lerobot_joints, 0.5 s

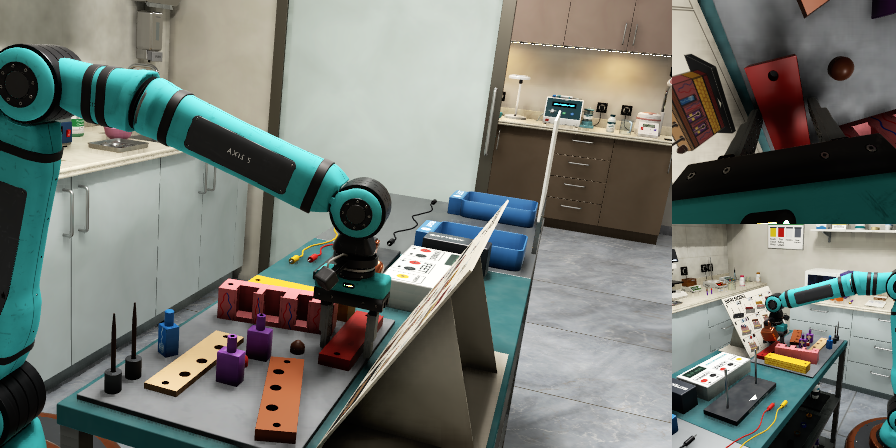R joints -16 5 103 0 72 -84, 675 172 23, 0 0 -100, -99 -16 0, 60. Camera 1084 -755 480, -42 87 -25, 88 46 10
{"j1.pos": -15.6, "j2.pos": 5.3, "j3.pos": 103.0, "j4.pos": 0.1, "j5.pos": 71.5, "j6.pos": -83.5, "grip.pos": 55}

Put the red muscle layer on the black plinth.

{"j1.pos": -15.6, "j2.pos": 5.2, "j3.pos": 102.5, "j4.pos": 0.0, "j5.pos": 72.2, "j6.pos": -83.1, "grip.pos": 30}
